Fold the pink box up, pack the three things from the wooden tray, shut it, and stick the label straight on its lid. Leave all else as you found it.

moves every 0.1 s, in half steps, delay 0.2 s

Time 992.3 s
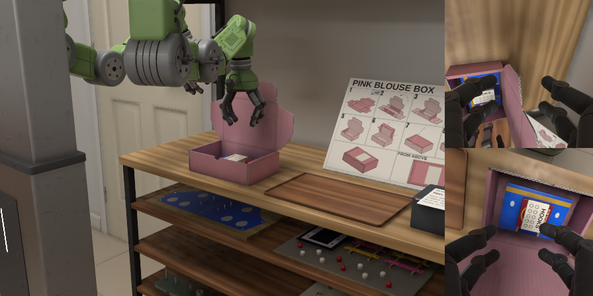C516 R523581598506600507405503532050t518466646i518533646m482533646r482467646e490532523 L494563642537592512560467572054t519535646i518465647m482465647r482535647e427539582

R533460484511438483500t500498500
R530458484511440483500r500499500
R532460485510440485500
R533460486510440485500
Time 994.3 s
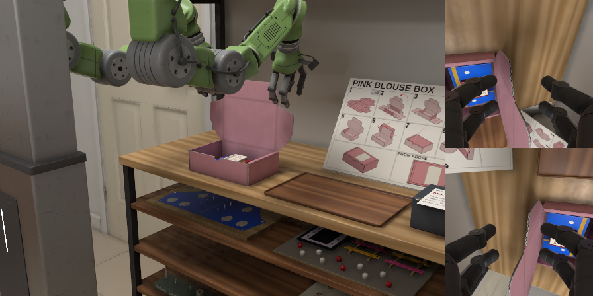C516 R551564598505592539440534427054t518465647i518535646m482535647r482465647e502535518 L499564641537592512560466573054t519535646i518465647m482465647r482535647e428540582

hold
R497514498t500504500i500496500m500495500r500504500 L497514498t500496500i500505500m500504500r500495500
R497532498500502500500t500505500i500495500r500505500 L498530499t500495500m500505500
R497540498t500505500i500495500m500495500r500505500 L500540500t500495500i500505500m500505500r500495500
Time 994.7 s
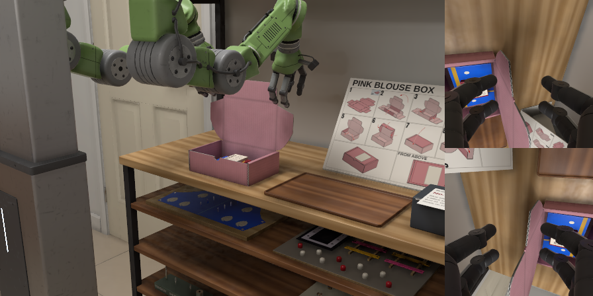C516 R550564598506592539440534427052t518466647i518534646m482534647r482466647e501536518 L499565641538592512560466572052t519534646i518466647m482466647r482534647e428540581

R498538496502502501500t500505500i500495500m500495500r500505500 L500538500t500495500i500505500m500505500r500495500
R498538496502504501500t500505500i500495500m500495500r500505500 L498538499t500495500i500505500m500505500r500494500
R498536496499504502500t500505500i500495500m500495500r500505500 L498536499499500502500t500495500i500505500m500505500r500494500
R497522498489504509500t500505500i500495500m500495500r500505500 L497524498489500509500t500495500i500505500m500505500r500494500
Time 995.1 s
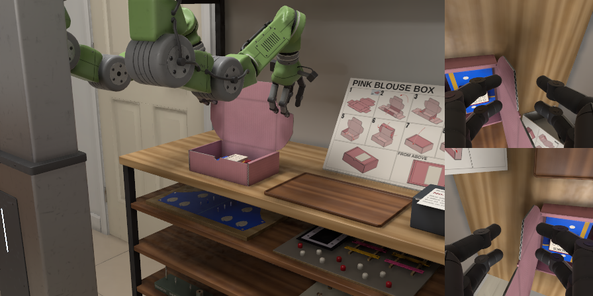C516 R550573598505592539439534429039t518473647i518528646m482527647r482472647e500540516 L499573641537592512560466573039t519527646i518472647m482472647r482527647e427544580

R497508498479504520500t500505500i500495500m500495500r500505500 L498508496479498517500t500495500i500505500m500505500r500494500
R498500499473504525500t500505500i500495500m500495500r500505500 L498500499473496523500t500495500i500505500m500505500r500494500
R499502497472504524500t500505500i500495500m500495500r500505500 L500500500472494524500t500496500i500505500m500505500r500494500
R499500497481502514500t500505500i500495500m500495500r500505500 L498498499480496515500t500496500i500505500m500505500r500494500
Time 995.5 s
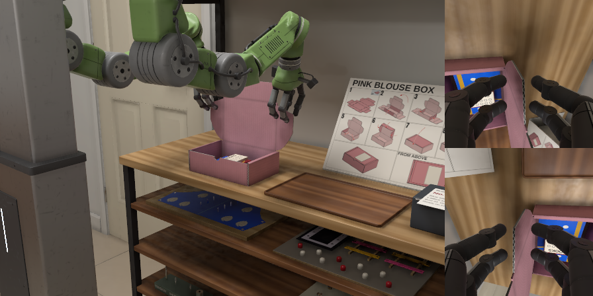C516 R549577597495596527434517427026t518479647i518522646m482522647r482478647e505535522 L498577640527596500562482577026t519521646i518478647m482478647r482520647e431539585

R497498498494500506500t500505500i500495500m500495500r500505500 Lt500496500i500505500m500505500r500494500
Rt500505500i500495500m500495500r500505500 Lt500496500i500505500m500505500r500494500
Rt500505500i500495500m500495500r500505500 Lt500496500i500505500m500505500r500494500
Rt500505500i500495500m500495500r500505500 Lt500496500i500505500m500505500r500494500
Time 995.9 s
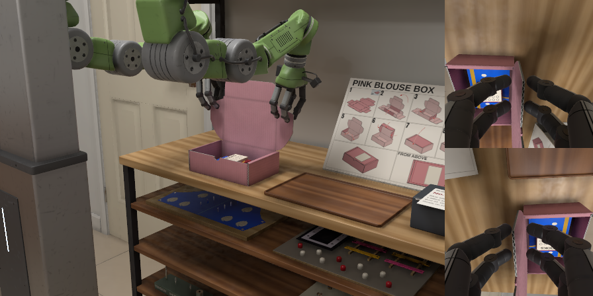C516 R549577597489597519432507427014t518486647i518516647m482516647r482484647e508530526 L498577640521597492561493579015t519515646i518484647m482484647r482513647e434534589

Rt500505500i500495500m500494500r500505500 Lt500496500i500506500m500505500r500494499
Rt500505500i500495500m500494500r500505500 Lt500496500i500506500m500505500r500494499
Rt500505500i500495500m500494500r500505500 Lt500496501i500506500m500505500
Rt500501500i500495500m500499500r500505500 Lt500496500i500505500m500503500r500499500
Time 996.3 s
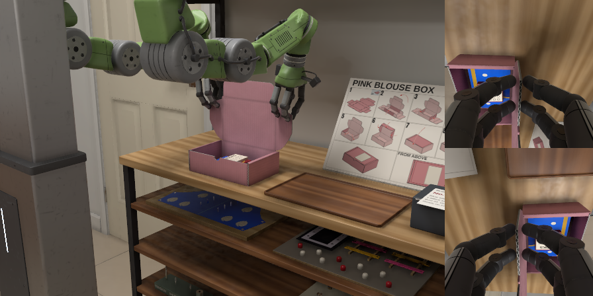C516 R549577597489597519432507427003t518491647i518510647m482510647r482490647e508530526 L498577640521597492561493579004t519510646i518491647m482490647r482507647e435534589

Rt500502499i500498499m500497498r500502499 Lt500499499i500502499r500498499
Rt500508496i500490495m500488494r500510495 Lt500494496i500511494m500510495r500488494
Rt500515493i500481490m500479490r500518490 Lt500487493i500519489m500519490r500479489
R494498491503516499500t500518490i500477487m500475486r500523487 L492500490501486498500t500483491i500525486m500525486r500474485
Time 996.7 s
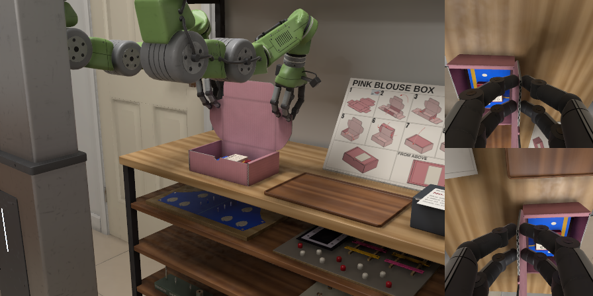C516 R549577597489597519432507427000t518492647i518508647m482508647r482493646e508530526 L498577640521597492561493579000t519509646i518493647m482492647r482507647e434534589

R480500477506540499500t500517491m500476487 L482500476502460494500t500484492i500523487m500523487
R470500470507560500500 L476502464501440491500i500523487r500475486
R469500472509566501500 L479502464501434491500
R472502481511568502500r500521488 L485504468500432490500
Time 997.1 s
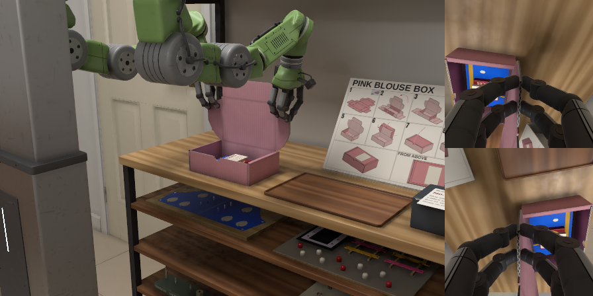C516 R546577594495597524417509445000t518494646i518507646m482507646r482494646e502534519 L496577637525597499540491591000t519508646i518494646m482492646r482505646e429538582

R475504490511568502500 L492504473500432490500
R476504493512566503500 L496506473499432487500
R475504495512566503500 L499506473499434487500
R473506497514566505500 L502506472497434486500
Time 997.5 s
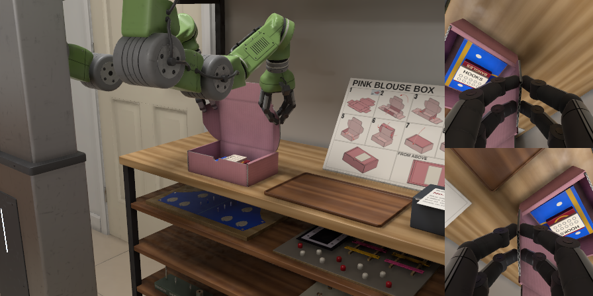C516 R541578591507595531401511491000t518494646i518507646m482507646r482494646e493538511 L493578631529595513492489599000t519508646i518495646m482492646r482505646e422543572

R472506498514566505500 L505506472496434485500
R473504501514566507500 L508506474497432483500
R475504505514564507500 L510506475497434483500
R477504506515564506500 L511506476497434483500
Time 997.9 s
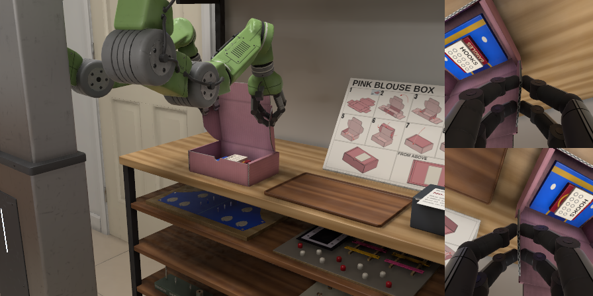C516 R537579590520592533408506539000t518494646i518507646m482507646r482494646e486541505 L493578626529592526446494584000t519508646i518495646m482492646r482505646e418545565

R476504508517564507500 L512506479495434482500
R476508500521552502500 L506510477502448479500
R475516488526528491500 L493518474514472476500
R472524477529506479500 L481526470525494474500
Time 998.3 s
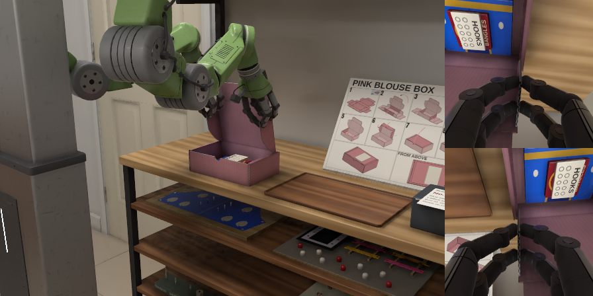C516 R533580591531589532433496574000t518494646i518507646m482507646r482493646e482542502 L495580623526589537415503553000t519507646i518494646m482492646r482505646e416546561

R474528470530494474500 L475530469531506475500i500522488m500524487
R479532471527488470500 L475534473533512479500
R482534473527486467500 L477536477537514481500
R484536474525486466500 L477538480537514481500
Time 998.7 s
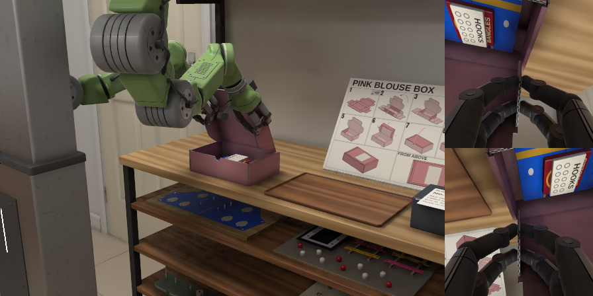C516 R529585586545575549433492574000t518494646i518507646m482506646r482493646e474548484 L491584617540575553416507553000t519507646i518494646m482492646r482505646e399552550

R484538477522486467500 L481540482537514481500
R486536481521488469500 L483538486536512483500
R491532484519490472500 L486534488531510487500
R493530488516492477500 L490532491527508489500
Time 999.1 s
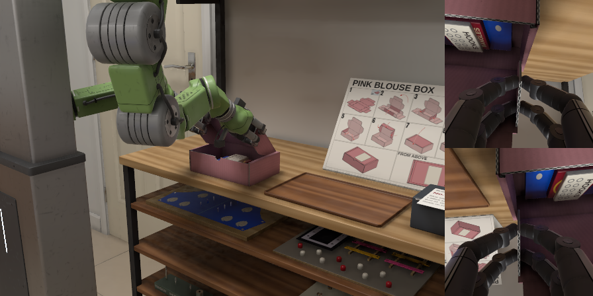C516 R526591582555554564425497567000t518494646i518507646m482506646r482493646e470552468 L487591614553554565421503562000t519507646i518494646m482492646r482505646e383555544

R495528489515494478500 L491530492526506491500
R496522492511496483500 L494524494519506493500
R497512498 L497514498509504497500
R497504501502498497500
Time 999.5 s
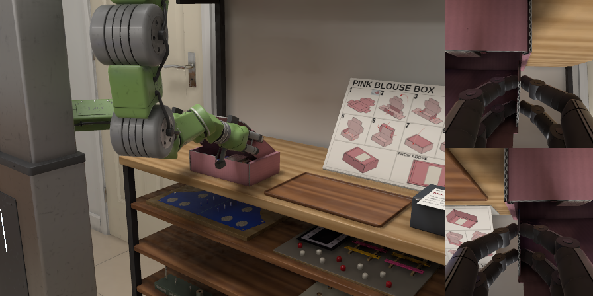C516 R525596580559539571422502563000t518494646i518507646m482506646r482493646e469556463 L486596613559539570424498565000t519506645i518493646m482493646r482506646e377557543

hold
R500500500
hold
hold
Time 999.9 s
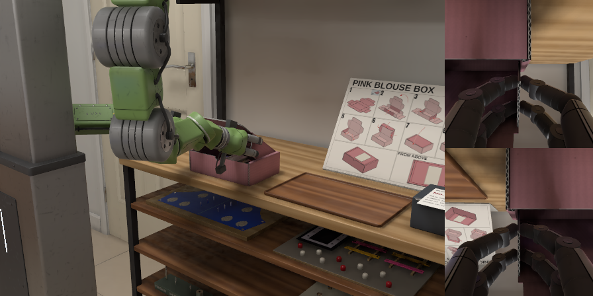C516 R525596580559537572422502562000t518494646i518507646m482506646r482493646e468556462 L485596613560538571424498565000t519506645i518493646m482493646r482506646e377557543

Lt500489495i500518491m500518491r500481490
Lt500496498i500506497m500506497r500493497
L500502500502500501500t500501500i500499500m500499500r500501500
Lt500501500i500499500m500499500r500501500
Lt500502500i500499500m500499500r500501500
Lt500502500i500498500m500498500r500501500
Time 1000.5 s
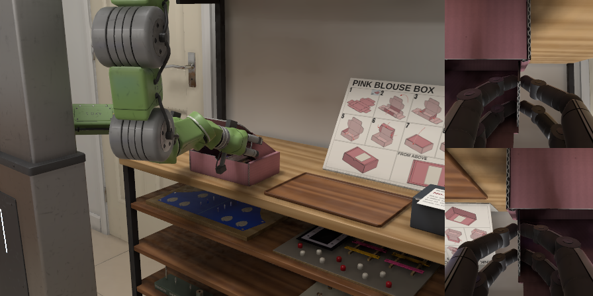C516 R525597580559537572422503562000t518494646i518507646m482506646r482493646e468556462 L485596613560537571424497565001t519508646i518491647m482491647r482508647e377557543

Lt500506500i500494500m500494500r500507500
Lt500511500i500488500m500489500r500514499
Lt500516501i500484500m500485500r500517500
Lt500518501i500482500m500482500r500518500
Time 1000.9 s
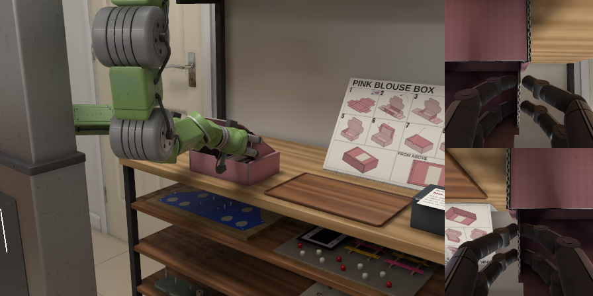C516 R525596580559537572422503562000t518494646i518507646m482506646r482493646e468556462 L485597613560537571424497565014t519515646i518485647m482486646r482515647e377558543

Lt500518500i500482500m500482500r500517500
Lt500518500i500482500m500481500r500518500
Lt500518500i500482500m500482500r500518500
Lt500517500i500482500m500481500r500518500
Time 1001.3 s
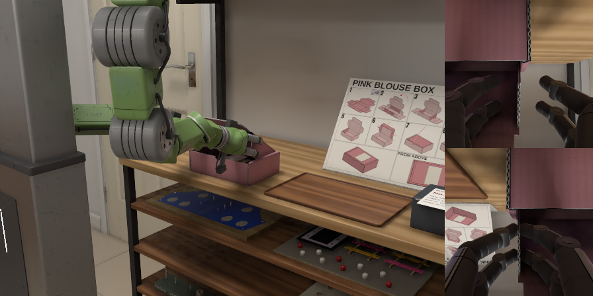C516 R525596580559537572422503562000t518494646i518507646m482506646r482493646e468556462 L485597613560537571424497565059t519538647i518464647m482464647r482536647e377558543

Lt500517500i500482500m500482500r500518500
Lt500516500i500482500m500482500r500518500
Lt500516500i500482499m500482499r500518499
Lt500512500i500485499m500485499r500515499
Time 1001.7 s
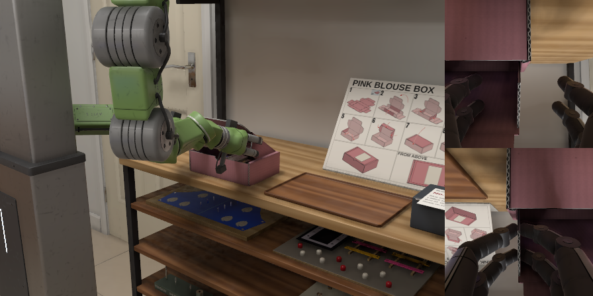C516 R525596580559537572422503562000t518494646i518507646m482506646r482493646e468556462 L485597613560537571424497565104t519561647i518441647m482441647r482559647e377558543

Lt500507499
Lt500504500
Lt500501500
hold
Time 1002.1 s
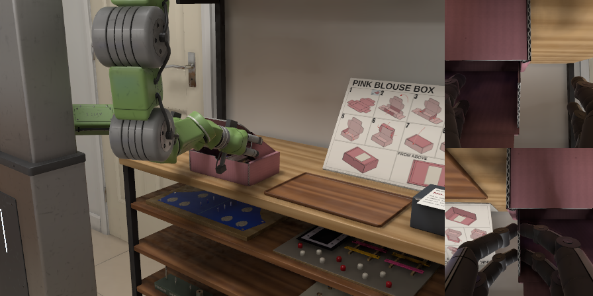C516 R525596580559537572422503562000t518494646i518507646m482506646r482493646e468556462 L485597613560537571424497565126t519574647i518426646m482426646r482574646e377558543

L498498496
L488492485499500502500
L477486473
L472484467497500501500
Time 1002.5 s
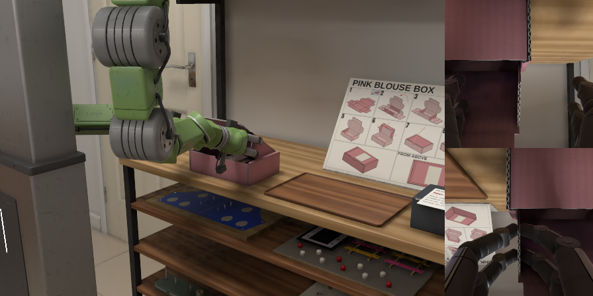C516 R525596580559537572422503562000t518494646i518507646m482506646r482493646e468556462 L485596611560538571424497565126t519573647i518426646m482426646r482574646e376557543

Rt500517491m500478488r500522488 L470484470496500502500
L467488492492494512500
L461492515487488520500
L459496528483486525500
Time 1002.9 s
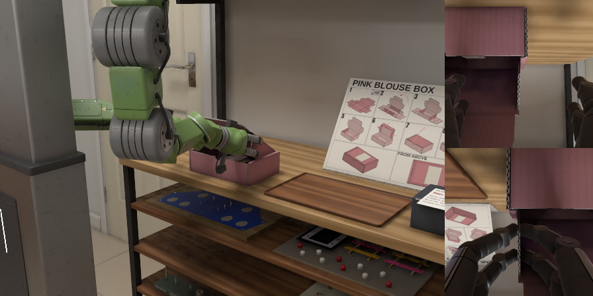C516 R525596580559537572422503562000t518494646i518507646m482506646r482493646e468556462 L478593606557542570424496565126t519573647i518426646m482426646r482574646e369554543

L458498530482486524500
L458498530482486524500
L458498530482484527500
L458498530482484527500
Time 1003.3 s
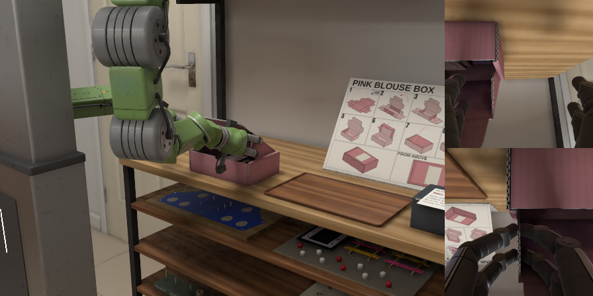C516 R525596580559537572422503562000t518494646i518507646m482506646r482493646e468556462 L469593612542559569419491558126t519573647i518426646m482426646r482574646e372551539

L463494530482486524500
L479480534474492516500
L497462537467496509500
L507452536463500504500
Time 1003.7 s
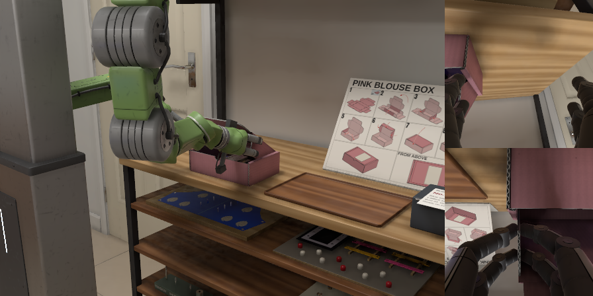C516 R525596580559537572422503562000t518494646i518507646m482506646r482493646e468556462 L461592618525575561416486552126t519573647i518426646m482426646r482574646e381550539

L510450536462502503500e580492547
L508458527467502502500e567492550
L509466518474502502500
L509474511477500502500
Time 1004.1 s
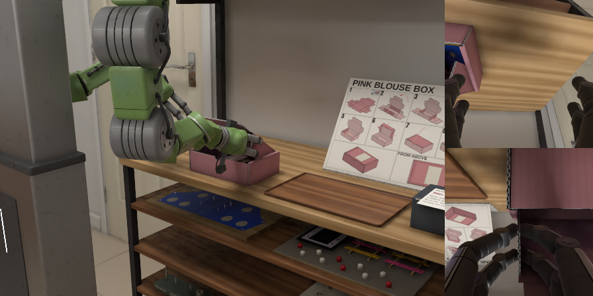C516 R525596580559537572422503562000t518494646i518507646m482506646r482493646e468555462 L463582625524588541417497555126t519573647i518426646m482426646r482574646e396549547

L512470508477500502500
L522458500473500497500
L533444491468500490500
L538438487463500487500
